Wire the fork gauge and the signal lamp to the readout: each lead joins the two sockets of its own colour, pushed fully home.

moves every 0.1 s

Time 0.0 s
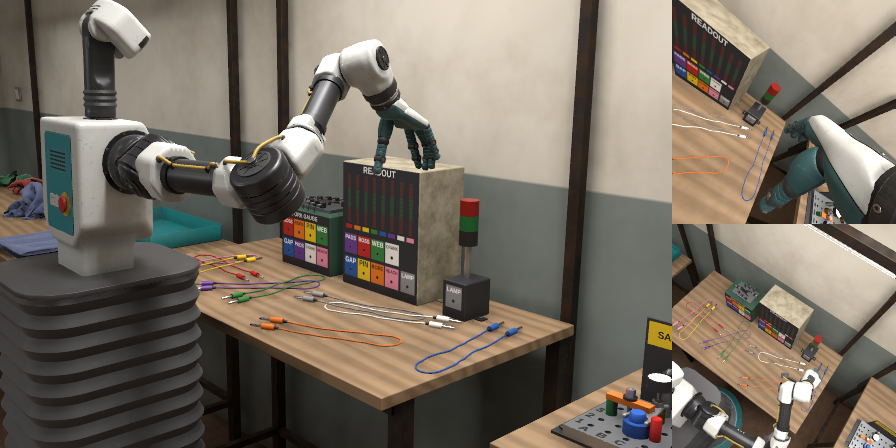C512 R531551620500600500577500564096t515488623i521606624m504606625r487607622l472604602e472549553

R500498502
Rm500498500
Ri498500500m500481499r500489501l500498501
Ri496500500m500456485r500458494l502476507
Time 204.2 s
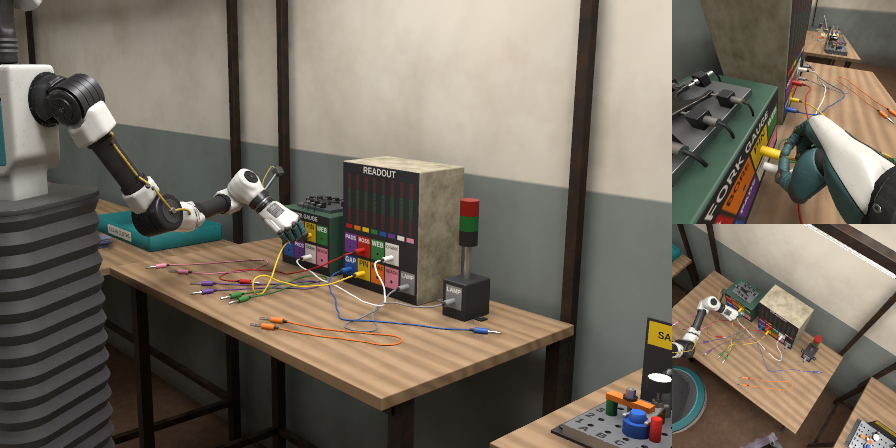C512 R476624770542585533562500421000t517538605i519553607m506545564r490542557l478541551e390593712

Rt500491501i498512500m500497508r500498508l501498507
Rt500489502i498514501m500499508r500499505l500499504
R499497500t500488503i498514502
Rt500495501i499505501m500500502r500500502l500500502
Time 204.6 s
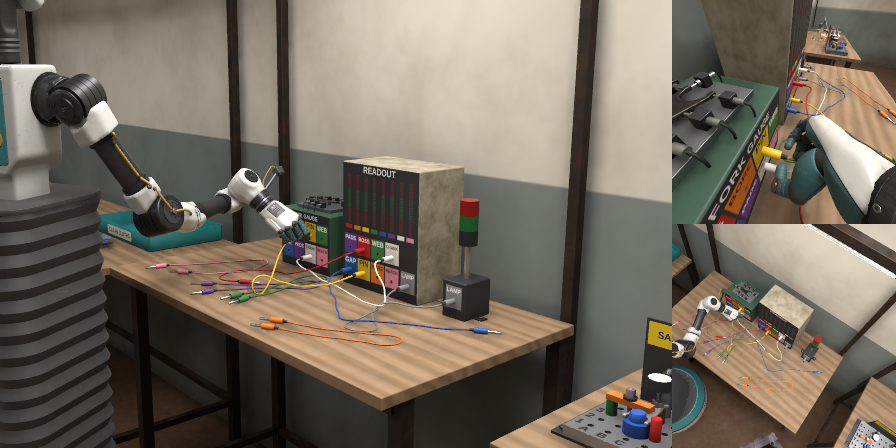C512 R476624770542585533562500421012t517528607i517567608m506543572r490541563l478540556e390594712

Rt500499500i500499500m500500502
Rt500501499r500500502
Rr500500502l500500501
Rt500501500
R499499499l500499501
hold
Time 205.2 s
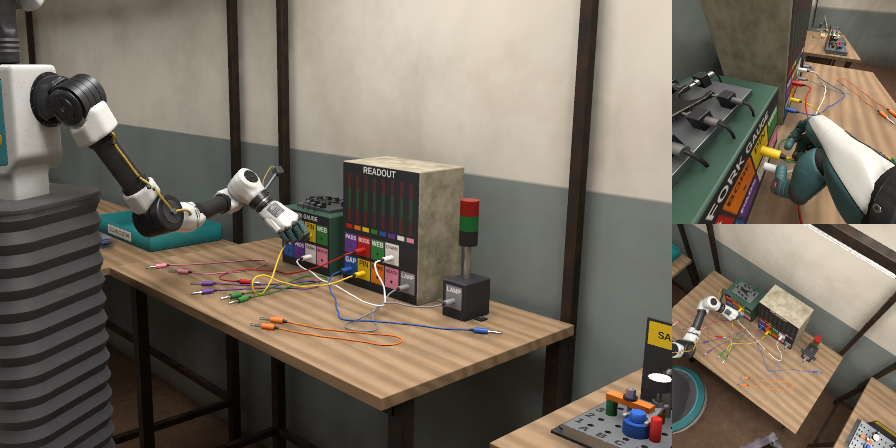C512 R476624770542585533562500421012t517528607i517566608m506543574r490541566l478539559e390594712

hold
R498498499
Rl501500500
R494492496
R487480490
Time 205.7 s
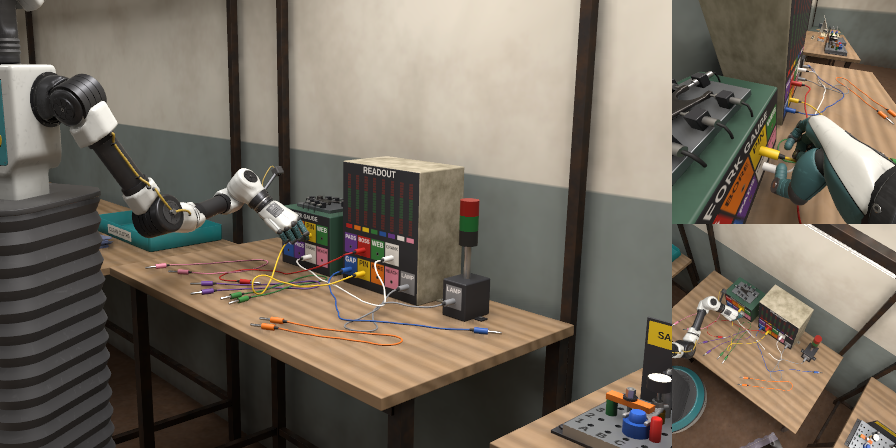C512 R475623769541585533562500421012t517528607i517566608m506543574r490541566l479539560e390594711

R480470483
R473467478
R473472478
R478480482
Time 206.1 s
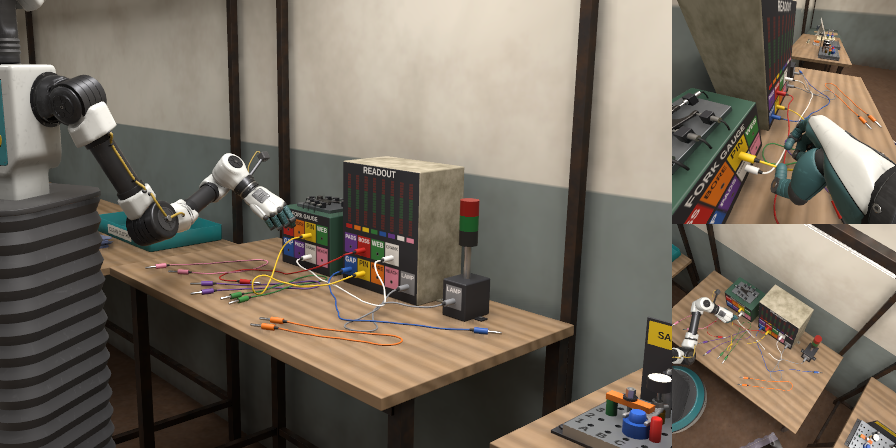C512 R467613762542585533562500421012t517528607i517566608m506543574r490541566l479539560e388597701

R486489489
hold
R498498500
hold
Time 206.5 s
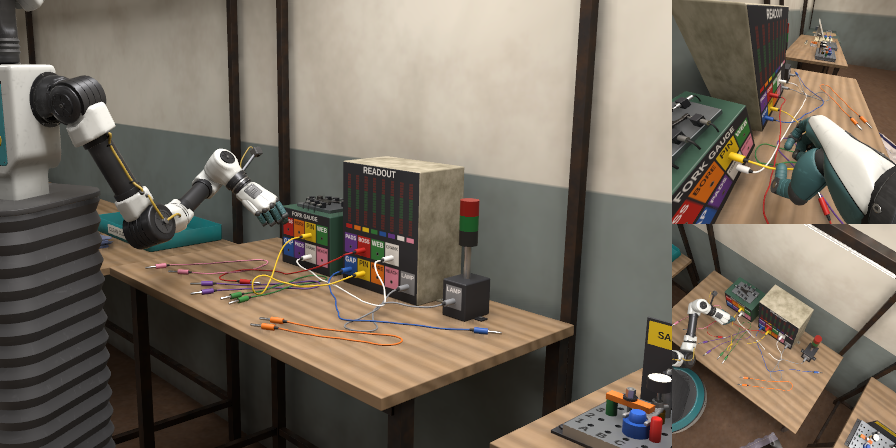C512 R462609758542585533562500421012t517528607i517566608m506543574r490541566l479539560e388598698

hold
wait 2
R499498501
hold
hold
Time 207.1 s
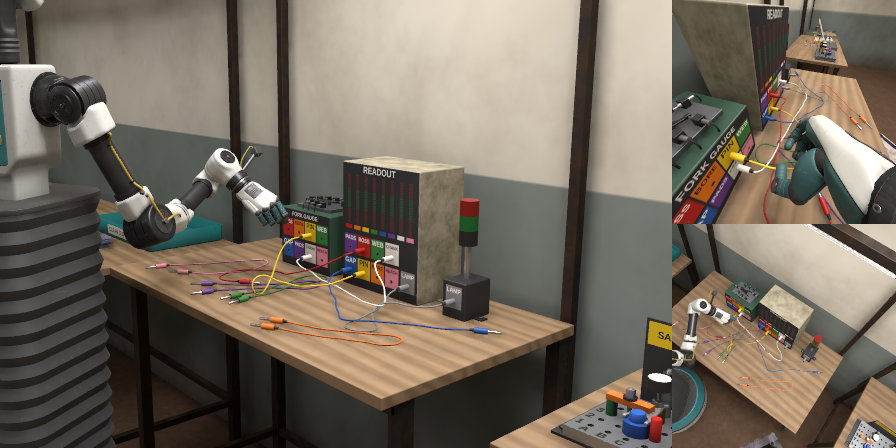C512 R462609758542585533562500421012t517528607i517566608m506543574r490541566l479539560e388597699

hold
R499498500
R500497500499499499500
R502496500499498498500
R504495501498496497500
